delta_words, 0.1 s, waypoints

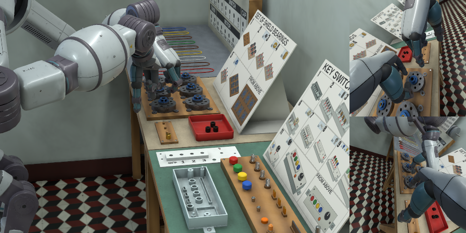R -89 634 1587, -2 100 -5, 34 5 94, 68, tips 21 -2 153, 21 118 155, 9 55 92. L -33 653 1706, 1 100 0, -71 1 71, 12, tips 24 -35 134, 26 -82 136, 9 -54 93. Base. Camera 707, 0 40 92, 100 1 0

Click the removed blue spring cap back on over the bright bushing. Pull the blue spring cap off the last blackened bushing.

R right 9 down 9 away 11 cw 1 close 1t500501500i500500500m500500500 L left 2 down 11 near 10 tipleft 1 open 1t500500500i500500500m500500501 B501500500
